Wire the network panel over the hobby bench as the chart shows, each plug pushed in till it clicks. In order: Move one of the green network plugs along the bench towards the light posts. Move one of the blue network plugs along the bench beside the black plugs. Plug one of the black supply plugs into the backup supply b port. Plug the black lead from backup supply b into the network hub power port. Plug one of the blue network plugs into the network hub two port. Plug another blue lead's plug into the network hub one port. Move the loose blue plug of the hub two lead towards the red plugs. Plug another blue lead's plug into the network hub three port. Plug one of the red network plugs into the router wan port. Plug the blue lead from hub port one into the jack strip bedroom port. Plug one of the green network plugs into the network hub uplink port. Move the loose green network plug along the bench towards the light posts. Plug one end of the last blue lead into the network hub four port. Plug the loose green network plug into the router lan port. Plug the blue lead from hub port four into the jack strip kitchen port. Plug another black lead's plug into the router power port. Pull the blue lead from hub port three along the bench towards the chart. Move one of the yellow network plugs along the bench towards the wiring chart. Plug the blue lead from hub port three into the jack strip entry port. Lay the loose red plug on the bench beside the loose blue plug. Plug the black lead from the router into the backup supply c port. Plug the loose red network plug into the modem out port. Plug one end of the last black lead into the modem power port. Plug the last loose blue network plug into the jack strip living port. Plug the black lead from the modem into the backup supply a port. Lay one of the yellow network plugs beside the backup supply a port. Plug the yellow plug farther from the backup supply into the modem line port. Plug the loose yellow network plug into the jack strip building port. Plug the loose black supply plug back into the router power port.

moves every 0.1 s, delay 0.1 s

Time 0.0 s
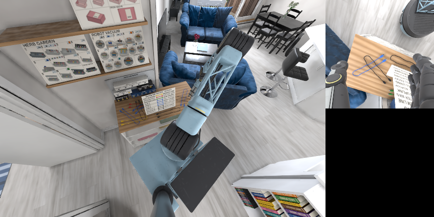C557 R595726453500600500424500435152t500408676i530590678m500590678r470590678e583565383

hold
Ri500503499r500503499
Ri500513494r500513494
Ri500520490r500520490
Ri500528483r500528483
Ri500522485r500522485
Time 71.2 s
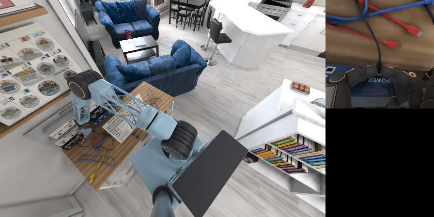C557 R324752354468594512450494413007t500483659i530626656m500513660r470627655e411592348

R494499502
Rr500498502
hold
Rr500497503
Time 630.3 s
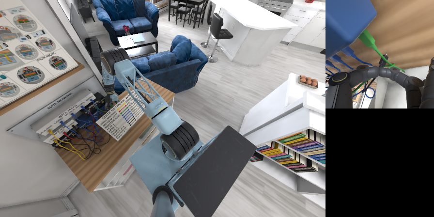C557 R379729398498588452594517529000t500488656i530618663m500505657r470618662e441583381

R504488495500503501500i500492506r500492506
R504486494499503502500i500493505r500492505
R503487494499503502500m500478486r500492505
R502492497r500492505
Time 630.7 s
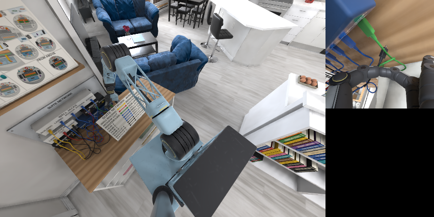C557 R381724396494588452595520524000t500489656i530607671m500506657r470608669e444576381

Rr500492505
Rt500515491m500478485r500492505
Rt500513492i500500499m500480487r500491504
Rt500510493i500499500m500484489r500493503
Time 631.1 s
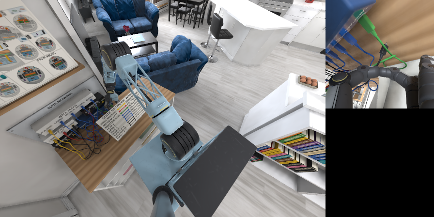C557 R381723395494587452595520524000t500489657i530605672m500505658r470598675e444575381

R500501501t500505495i500505496m500491493r500503498
R499502502t500495499i500516489m500505499r500517491
R499503503t500488502i500525482m500516503r500527483
R500502504500499499500t500488502m500516503r500523484
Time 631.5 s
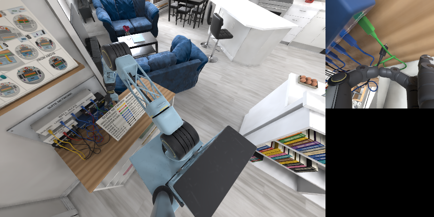C557 R381724396494587452595520524003t500485656i530613667m500510657r470611668e444577381

R500502503i500511491r500512490
R499503503t500496500i500505496m500504501r500505495
R499503503501499500500t500499500
R500503503t500501500i500502498m500499500
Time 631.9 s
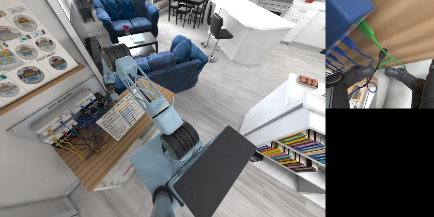C557 R380725398495588452595519525022t500476657i530623659m500521660r470624658e443578381

R500502502500500499500
R500502501m500499500
R499502500i500503497m500499500
R499504501t500501500
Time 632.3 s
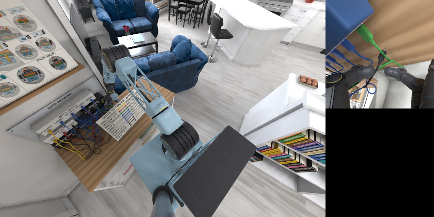C557 R380726398496588452595518525020t500477658i530622659m500520660r470624657e442580381

R500506501501501499500m500499500
R500507501501502499500t500501500m500499500
R500507500500504499500
R500507501500507498500
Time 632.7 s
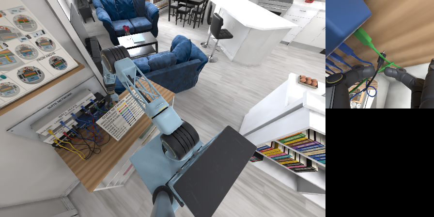C557 R380729399496588453596517522018t500478658i530622659m500519660r470624657e442582381

R501507501501510497500
R500507499501511497500e502499501
R500505499500512497500
R501505500500513496500
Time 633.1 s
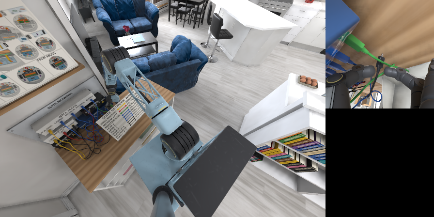C557 R380732399492588454599512506018t500478658i530622659m500519660r470624657e442582382

R501504499500514496500
R499504498500514496500
R500503500500512496500
R501503500500511497500
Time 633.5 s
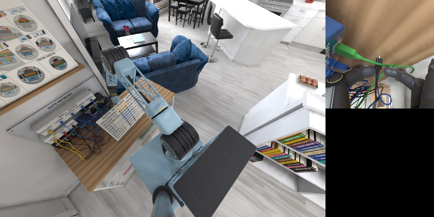C557 R380734398489589456599506486018t500478658i530622659m500519660r470624657e440581380

R500502499500509497500
R500502499500507498500
R500501500500505499500
R500501500499503499500
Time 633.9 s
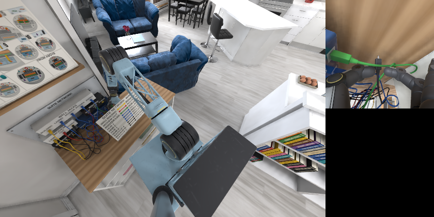C557 R380735398487589457597503475018t500478658i530622659m500519660r470624657e440581380

hold
hold
hold
hold
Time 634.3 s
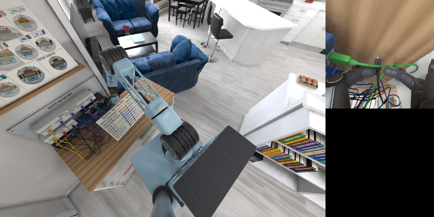C557 R380735398487589456597502474018t500478658i530622659m500519660r470624657e440581380

hold
hold
R499500498500501500500
R498501496500502500500
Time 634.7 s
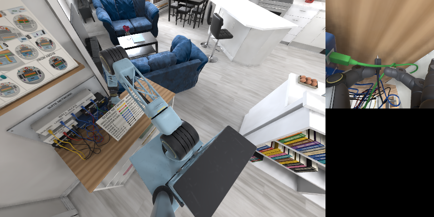C557 R380735398486589456596502474018t500478658i530622659m500519660r470624657e440581380

R498502494500503500500
R498502495
R498500497500501500500
hold
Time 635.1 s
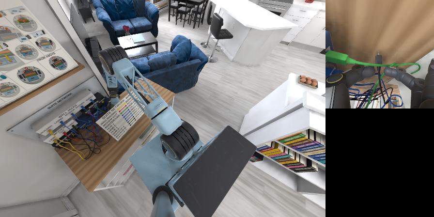C557 R379735396485589457596502471018t500478658i530622659m500519660r470624657e440581379

hold
hold
R500502499500501500500
R500505498499502501500
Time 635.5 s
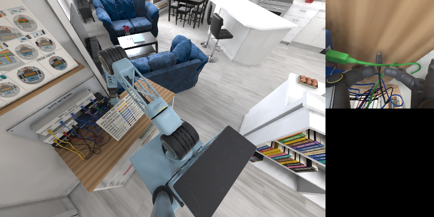C557 R379735396485589457596502471018t500478658i530622659m500519660r470624657e439581379

R500506498498502501500
R500505499498501501500
R499503499498501501500
hold
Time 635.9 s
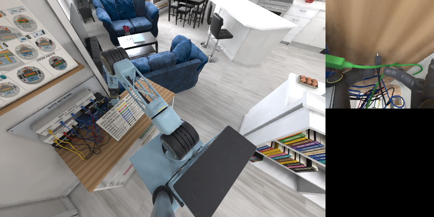C557 R378738395483587455595502468017t500478658i530622659m500519660r470624657e441583381

R501500500500500500500m500500501
hold
hold
hold
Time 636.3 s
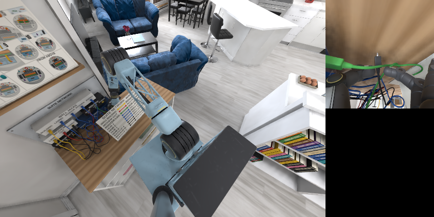C557 R379738395483587455595502468017t500478658i530622659m500518660r470624657e441583381

R499501500t500503500i500502498m500497500
R498501499t500505500m500495500
R498501499m500495500
R499500500t500504500m500495500
